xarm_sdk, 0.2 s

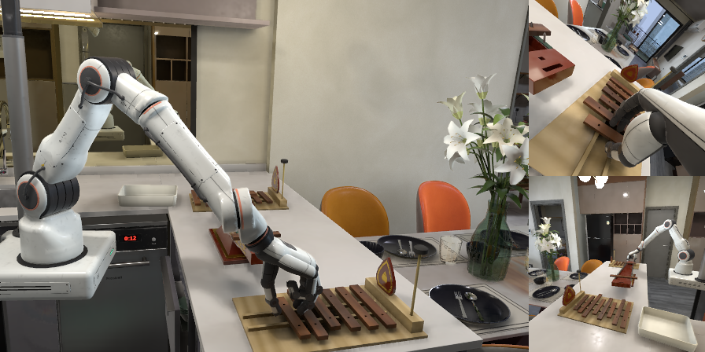R 661 -227 49, 3 1 -100, 98 21 3, 35, tips 21 38 177, 34 94 178, 9 94 178, -14 57 94, -30 55 84. Base. Camera 476 -1143 589, 12 96 -24, 99 -11 5
arm.set_servo_cartesian([661.1, -227.4, 48.6, 178.0, -0.1, 102.2])
arm.set_gripper_position(215)
arm.move_thumb(21.0, 38.4, 176.9)
arm.move_index(34.1, 94.1, 178.2)
arm.move_middle(8.9, 94.4, 177.9)
arm.move_ring(-13.8, 57.4, 93.5)
arm.move_little(-30.1, 55.5, 84.4)
base.move(0.0, 0.0, 0.0)

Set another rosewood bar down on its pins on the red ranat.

arm.set_servo_cartesian([653.3, -228.7, 43.5, 178.0, -0.1, 102.2])
arm.set_gripper_position(214)
arm.move_thumb(20.9, 38.5, 176.8)
arm.move_middle(8.9, 94.5, 177.9)
arm.move_ring(-13.8, 57.3, 93.6)
arm.move_little(-29.8, 55.5, 84.5)
